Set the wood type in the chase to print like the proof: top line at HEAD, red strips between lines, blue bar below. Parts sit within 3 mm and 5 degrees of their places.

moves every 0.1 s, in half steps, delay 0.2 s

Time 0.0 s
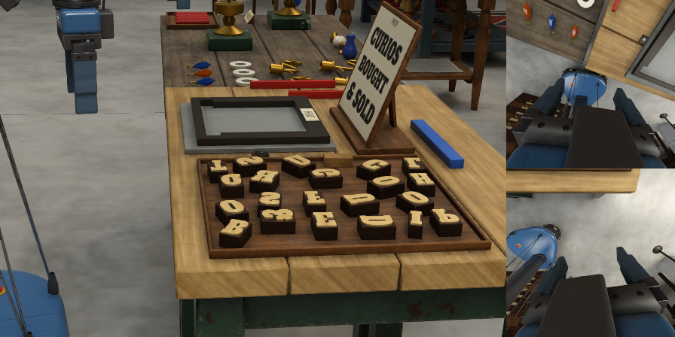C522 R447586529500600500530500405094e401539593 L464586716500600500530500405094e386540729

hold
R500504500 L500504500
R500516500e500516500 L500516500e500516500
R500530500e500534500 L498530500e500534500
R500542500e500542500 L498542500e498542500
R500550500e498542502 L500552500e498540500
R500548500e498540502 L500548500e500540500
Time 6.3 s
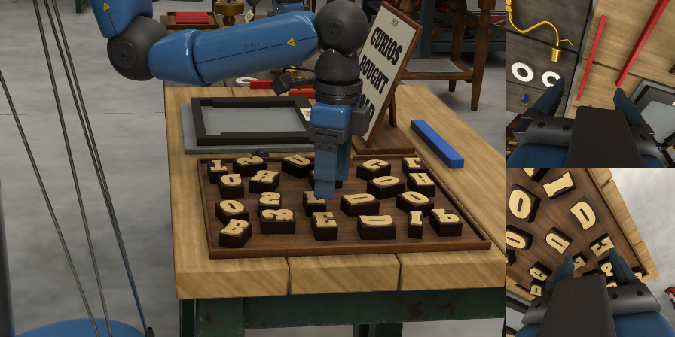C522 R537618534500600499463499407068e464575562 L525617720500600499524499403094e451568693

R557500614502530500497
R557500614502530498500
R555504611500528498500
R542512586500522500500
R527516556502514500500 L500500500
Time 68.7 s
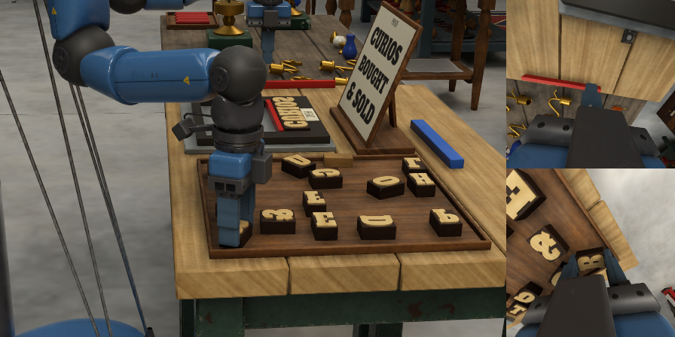C522 R501631516500600500468500405049e441580568 L514617712500600500401500488000e440574688

R500470500
R499444506500498500500
R501446528500486500500
R503462556500470500500
R506476588500454500500
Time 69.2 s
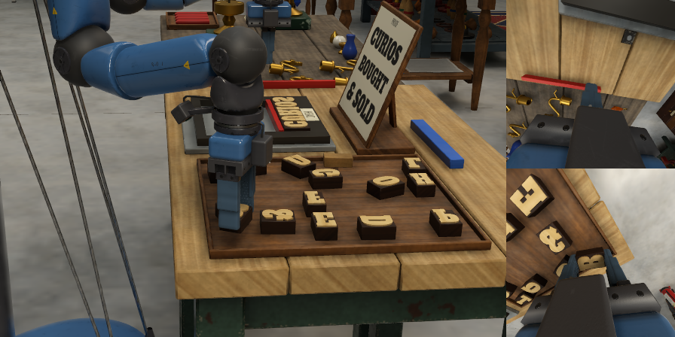C522 R501623518500600500470500405049e441579568 L514617712500600500401500488000e440574688

R509488614500440500500
R508496624502436500500
R508500626502434502500
R508502626502434502500
R508502626502434500500
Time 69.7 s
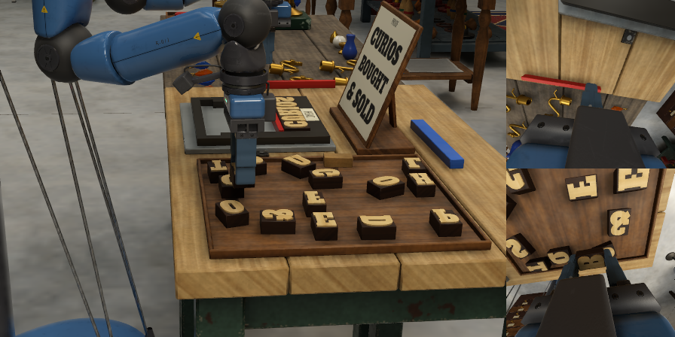C522 R503619546500600499520499402049e432580574 L514617712500600500401500488000e440574688

R510500626502434500500
R508500626502434500500
R508500626502434500500
R508500626502434502500
R510500626502434502500
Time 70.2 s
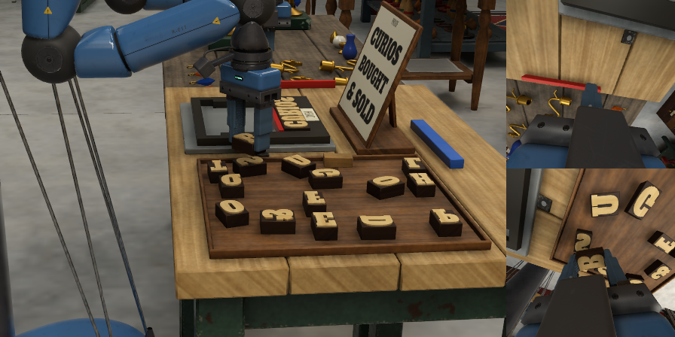C522 R505619581500600499575499433049e428579572 L514617712500600500401500488000e440574688

R511502628502436500500
R511502628502434500500
R510504622502436502500
R507506594502452502500
R506508562502468500500
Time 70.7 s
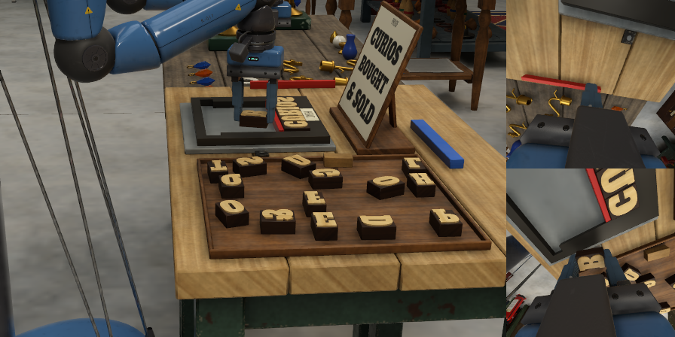C522 R507619616500600499600500491049e440580575 L514617712500600500401500488000e440574688

R503508532502484500500
hold
hold
hold
hold
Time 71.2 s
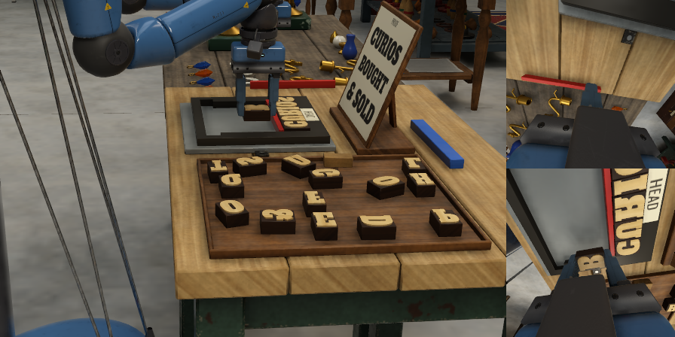C522 R508621628500600500599500511049e446579581 L514617712500600500401500488000e440574688

hold
R500520500
R500538500
R500536498
R501526496
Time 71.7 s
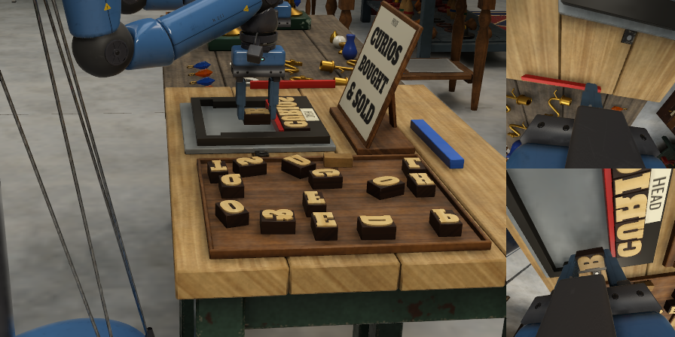C522 R508624628500600500599500511049e446579581 L514617712500600500401500488000e440574688

R501516494
R499508494500500500510
R499504496500500500505
hold
hold
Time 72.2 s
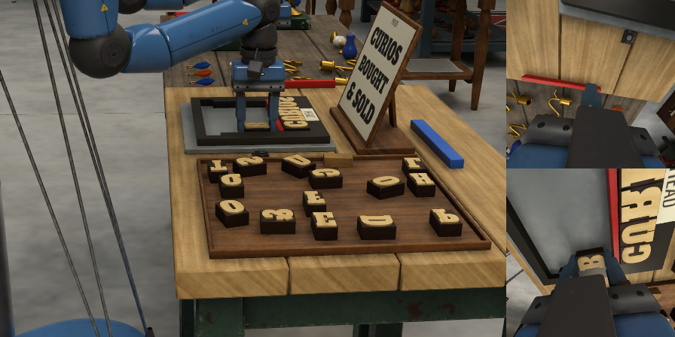C522 R508629626500600500599500511049e445579580 L514617712500600500401500488000e440574688

hold
hold
hold
hold
R500472500
R499448496
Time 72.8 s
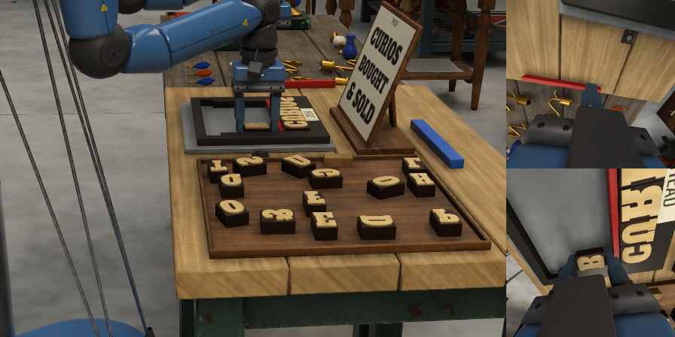C522 R509630626500600500599500511054e445579579 L514617712500600500401500488000e440574688

R498452474500510500500
R493468446500522500500
R490482414500534500500
R488492390500544500500
R487496381500548500500
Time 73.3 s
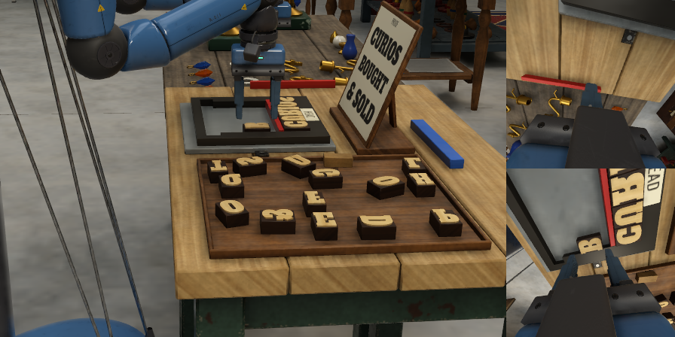C522 R508620620500600500600500503054e443579578 L514617713500600500401500488000e440574688

R487500381498550500503
R487500381498550500500
R487500381498548500500
R487502381498548500500
R487502381498550500503
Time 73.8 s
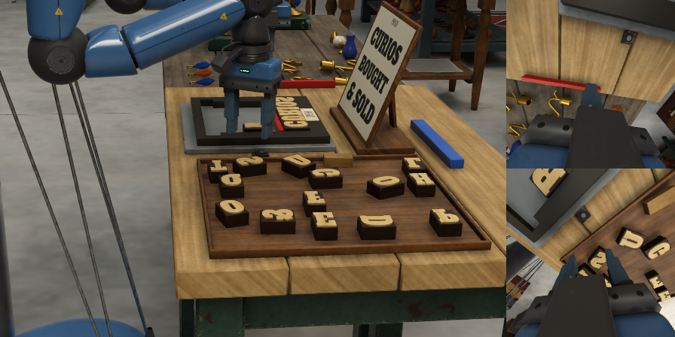C522 R505619588500600501591500459054e429580571 L514617712500600500401500488000e440574688

R489500380498550500500
R488500378498548500500
R488504378498548500500
R489508384496546501500
R489514411496536501500
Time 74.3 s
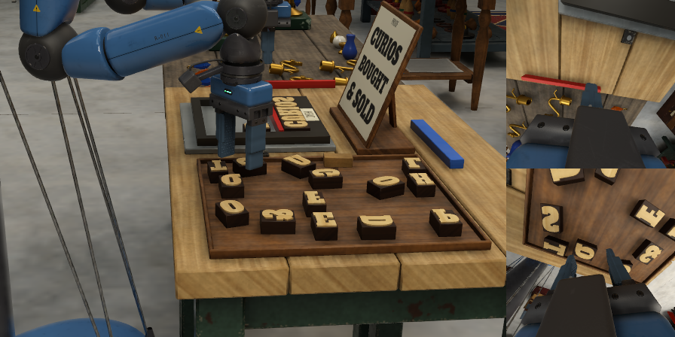C522 R501619555500600501562501422058e427579575 L514617712500600500401500488000e440574688

R494516440498524500500
R499512470498512500500
R500506490498504500500
hold
hold
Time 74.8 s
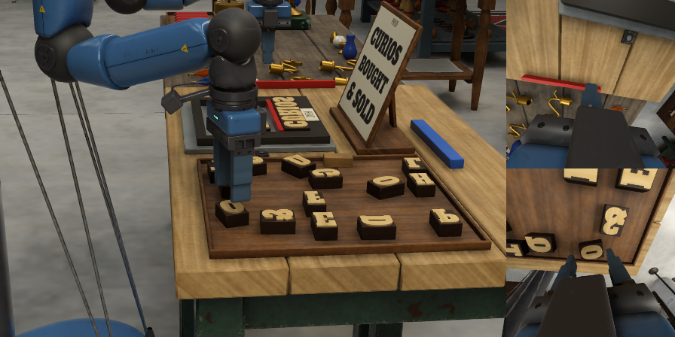C522 R499622535500600501537501407058e432580575 L514617712500600500401500488000e440574688

R498516498
R497534496500502500500
R497538496
R500532498500500500484
R500520500
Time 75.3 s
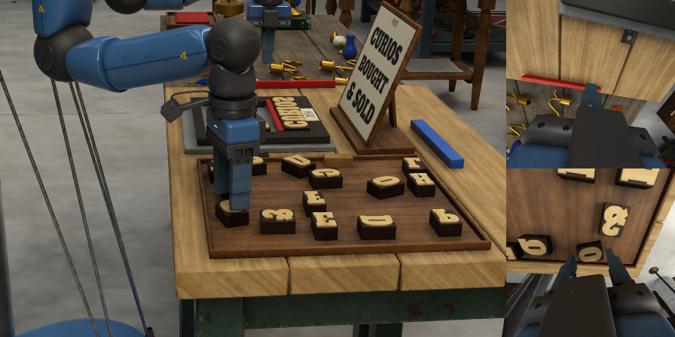C522 R499626534500600500536500407058e432580575 L514617712500600500401500488000e440574688

hold
hold
hold
R500500500
hold
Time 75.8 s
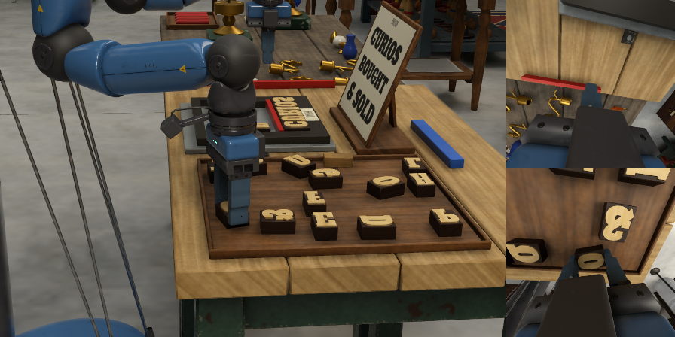C522 R499631534500600500536500407049e431580575 L514617712500600500401500488000e440574688

hold
R500500500500500500490
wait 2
R500470500
R501444504500498500500
R503446528500490500500
R506462560500478500500
R507476594500466500500
R509488620502456500500
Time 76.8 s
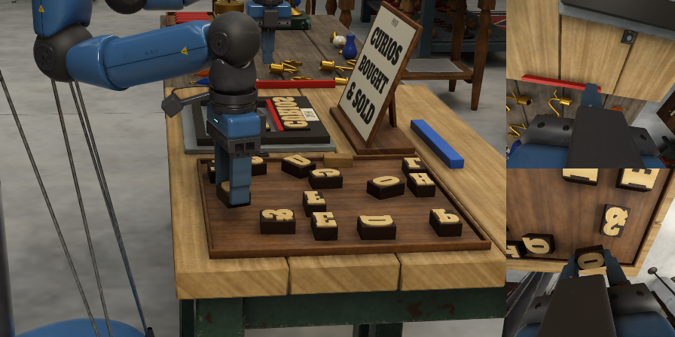C522 R499622536500600500539500408049e431580575 L514617712500600500401500488000e440574688

R511496632502452500500
R511500632502450500500
R511502632502450500500
R511502632502450500500
R513500632502450500500
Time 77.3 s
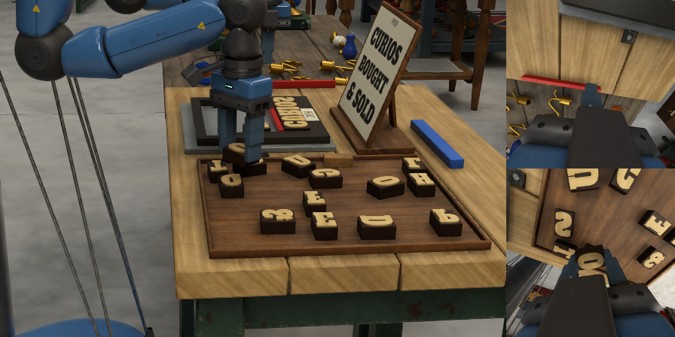C522 R502618568500600499573499431049e425579574 L514617712500600500401500488000e440574688

R514500634502452502500
R512500634502452502500
R512500634502450500500
R514502634502450500500
R513504628502452502500
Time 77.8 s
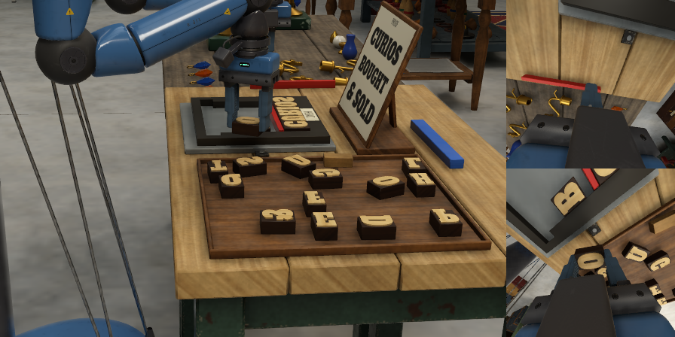C522 R505619605500600499596500472049e435580573 L514617712500600500401500488000e440574688

R510506600502464502500
R507508566502476500500
R503506532
R501502508502496500500
hold
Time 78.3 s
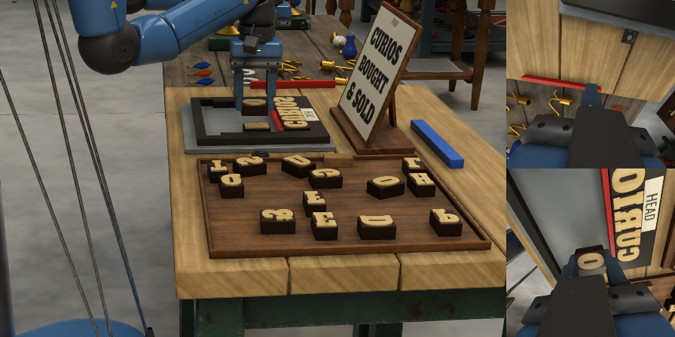C522 R507620634500600499600500510049e448578584 L514617713500600500401500488000e440574688

hold
hold
hold
R500520500
R500538498
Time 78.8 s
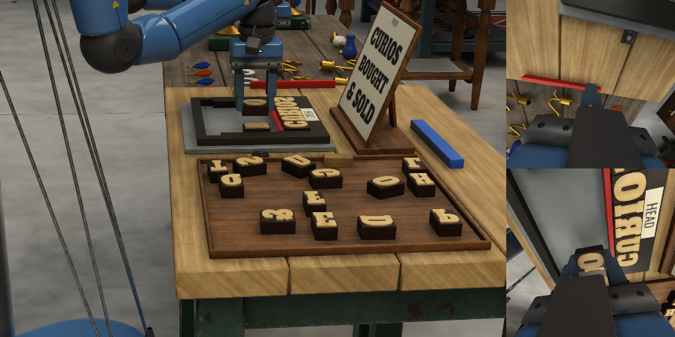C522 R507621635500600500599500512049e448578584 L514617712500600500401500488000e440574688

R499536496
R499526496
R501516496
R501508494500500500510
R499504494500500500505
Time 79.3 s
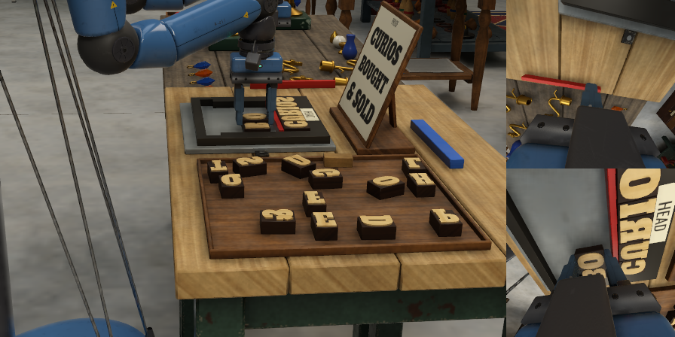C522 R507628635500600500599500512049e447578583 L514617712500600500401500488000e440574688

hold
hold
hold
hold
R500498500
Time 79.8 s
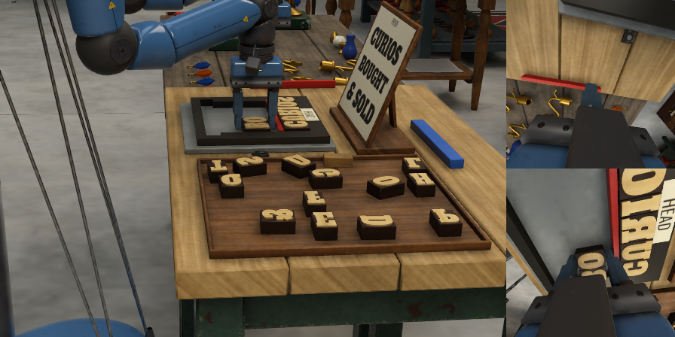C522 R508629634500600500599500512054e447579582 L514617713500600500401500488000e440574688

hold
hold
hold
hold
R500474500
R501448496500502500500
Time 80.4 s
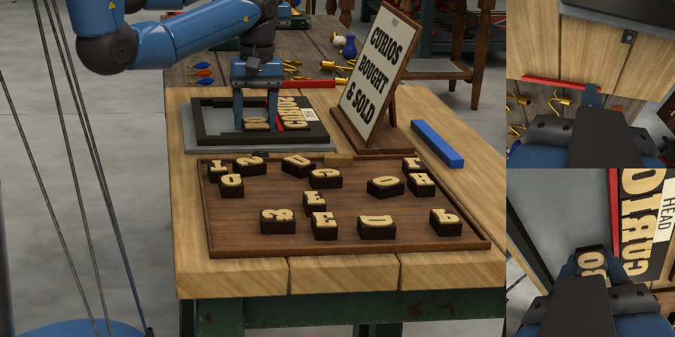C522 R508629634500600500599500512054e447579582 L514617712500600500401500488000e440574688

R508452476500514500500
R518468450500530500503
R529482418500548500500
R537492395500560500500
R542496388498564500500
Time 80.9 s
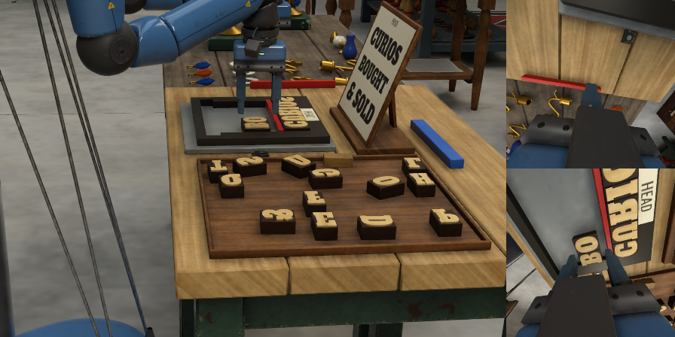C522 R510620628500600500600500500054e447579581 L514617713500600500401500488000e440574688

R542500386498566500500
R542504386498568500500
R541508390498564500500
R531512416498550498500
R521516444498532498503
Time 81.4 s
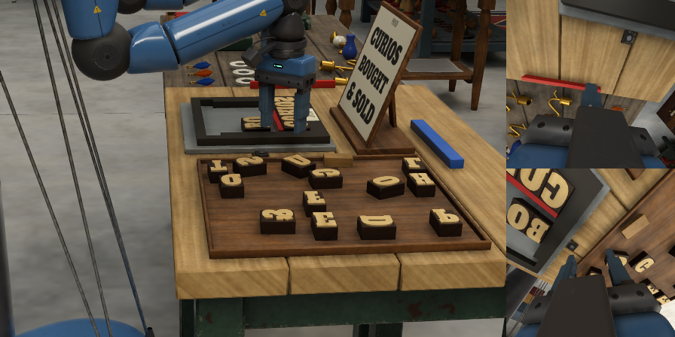C522 R521619598500600500581501442057e447579576 L514617712500600500401500488000e440574688

R512512472500516500500
R503506493
hold
hold
hold
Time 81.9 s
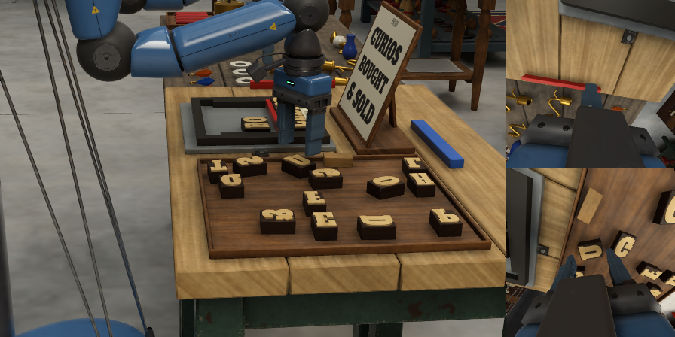C522 R526622584500600501563501422060e449579574 L514617712500600500401500488000e440574688

hold
hold
hold
R498516502
R498534502
R498538502
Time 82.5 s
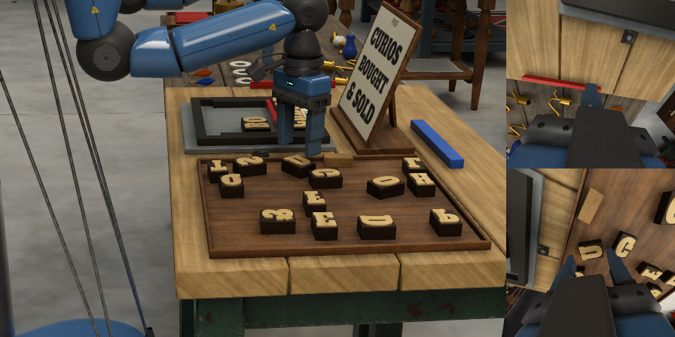C522 R526623584500600500563500422060e449579574 L514617712500600500401500488000e440574688

R498532500
R500520500
R500506500500500498482
R502500498
R503500495
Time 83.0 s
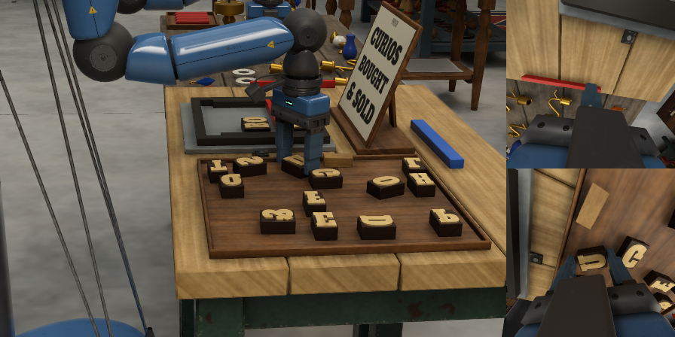C522 R526631585500600500563500422060e447579574 L514617712500600500401500488000e440574688

hold
hold
hold
hold
R498500500500500500490
hold
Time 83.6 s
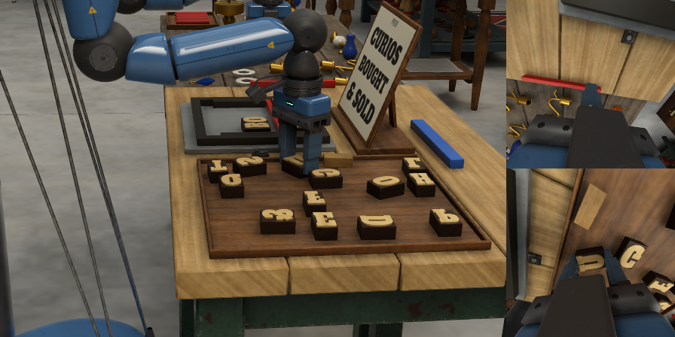C522 R527631584500600500563500422049e447579574 L514617712500600500401500488000e440574688

hold
hold
R500470500
R498444502500502500500
R495446519500520500500
R486460541500542502500
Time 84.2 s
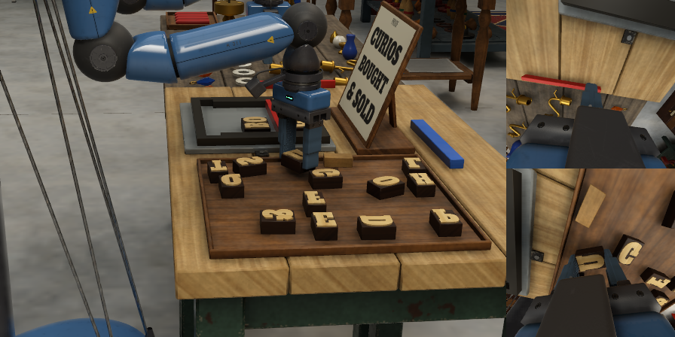C522 R527626584501600500563500422049e447579574 L514617712500600500401500488000e440574688

R480476564500564502500
R475488581500580500500
R471496586500586500500
R471500586500588500500
R472500588502590500500
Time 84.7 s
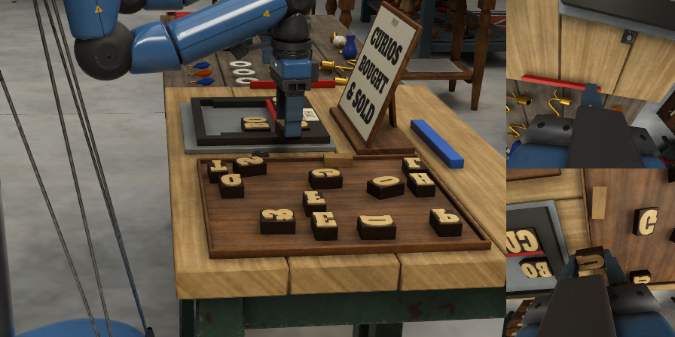C522 R521619600500600499513499401049e447579576 L514617712500600500401500488000e440574688

R472500588502590500500
R472500588502590500500
R472500588502590500500
R470500590502592500500
R470502590502592500500
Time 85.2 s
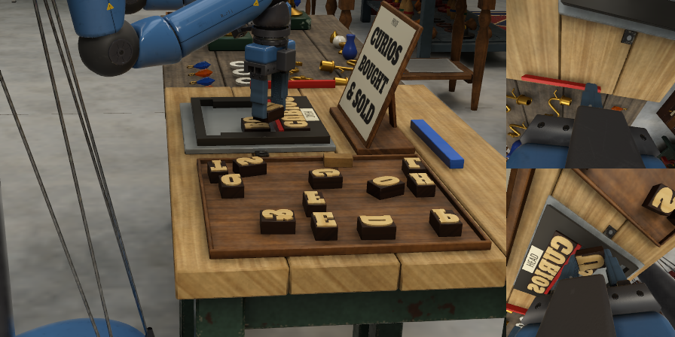C522 R513619624500600499433500426049e448579581 L514617712500600500401500488000e440574688

R476506577502578500500
R482508554502556502500
R490508528502532502500
R498506511500512500500
hold
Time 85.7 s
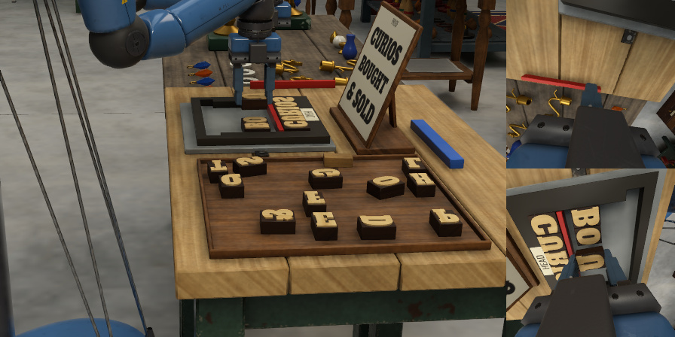C522 R506620644500600500401500486049e451577588 L514617713500600500401500488000e440574688

hold
hold
hold
R498518500
R498536500
R500536500
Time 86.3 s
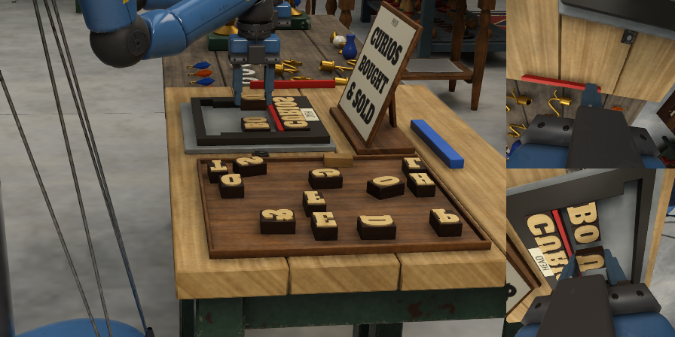C522 R507621645500600500401500488049e451577589 L514617712500600500401500488000e440574688

R502526498
R501516494
R501508492502500500510
R499504494502500500505
hold
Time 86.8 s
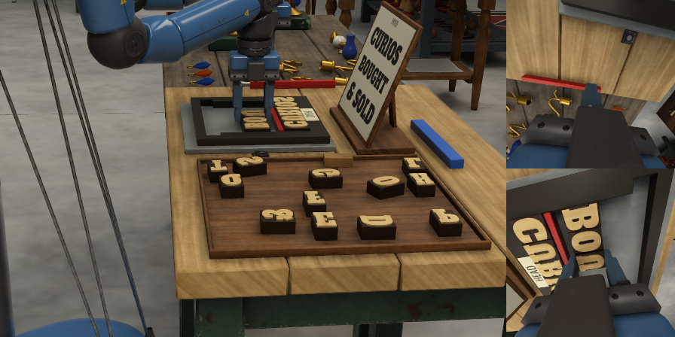C522 R507629644500600500401500488049e450577588 L514617712500600500401500488000e440574688

hold
hold
hold
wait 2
R500472500
R501448496
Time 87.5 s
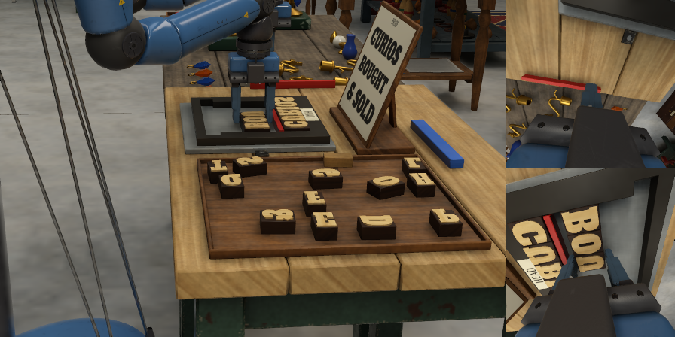C522 R506629643500600500401500488054e450578587 L514617712500600500401500488000e440574688

R510452476
R520466450
R532480422
R542492400498498500503
R545498391
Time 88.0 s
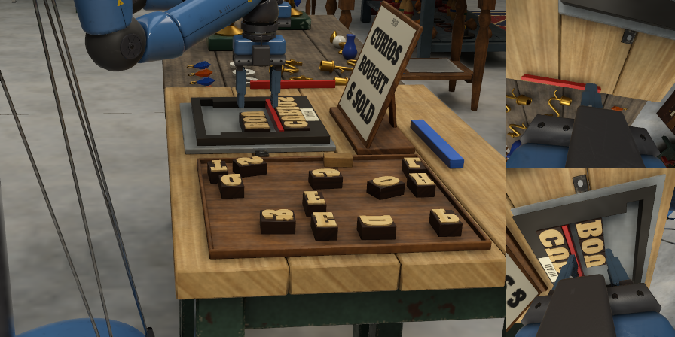C522 R510619636500600501401500488054e450578586 L514617712500600500401500488000e440574688

R545500389500498500500
R545500389
R547500389498498498500
R547500389498498498500
R545500391
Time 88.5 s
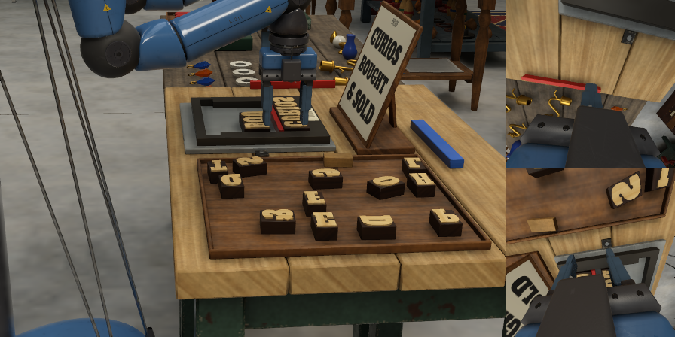C522 R522619605499600501401499487057e449579579 L514617712500600500401500488000e440574688

R547502391498498500500
R545506393498496500503
R535514417
R524518445
R512512474
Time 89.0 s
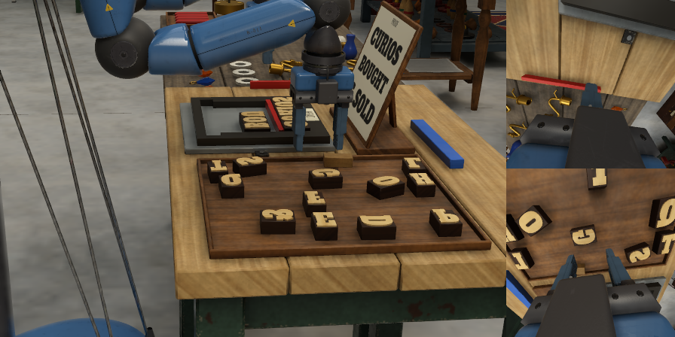C522 R535620576499600501401499484057e456577574 L514617712500600500401500488000e440574688

R503504493
hold
hold
hold
hold
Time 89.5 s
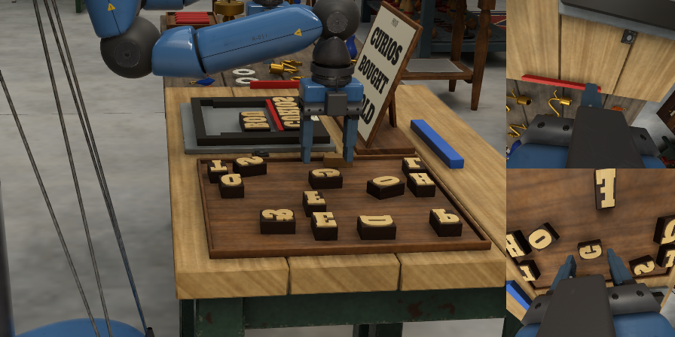C522 R537622571499600500401499484060e459577572 L514617712500600500401500488000e440574688

R500518500
R498534500
R498538500
R500532500500500498482
R500520500
hold
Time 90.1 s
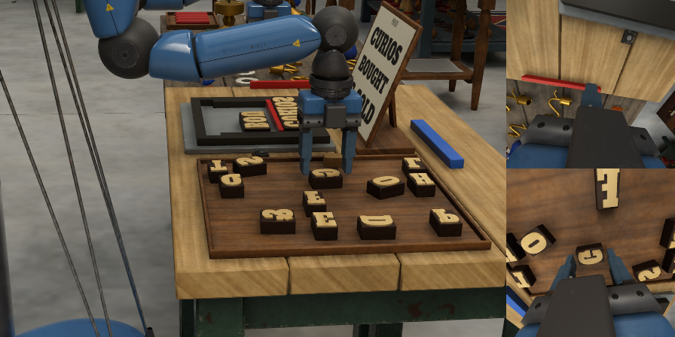C522 R537628571499600500401499484060e458577572 L514617712500600500401500488000e440574688

R500500500
hold
hold
hold
hold
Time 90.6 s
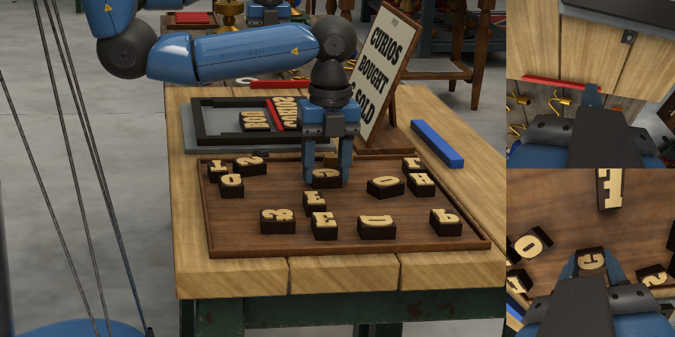C522 R537631571500600500401500484049e457577572 L514617712500600500401500488000e440574688

R500470500
R499444504500496500490
R493446519500478500500
R484460541500456500500
R474476567500430502500
R468490586500408502500
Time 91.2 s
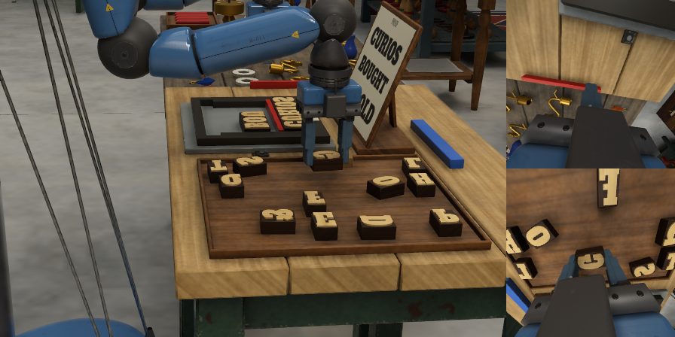C522 R536622573500600500403500477049e457577573 L514617712500600500401500488000e440574688

R465496593500400500500
R465498593502400500500
R465500593502400502500
R465500593500400502500
R465500593500400500500
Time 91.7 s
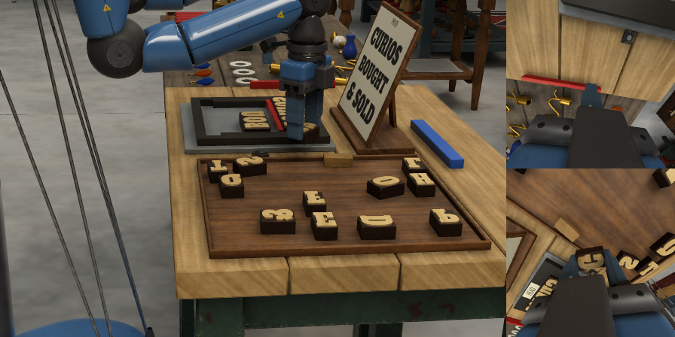C522 R528619596500600500453500412049e452578577 L514617712500600500401500488000e440574688

R466500593502400500500
R466500593502398502500
R465500593500398502500
R465500593500400500500
R465500593502400500500
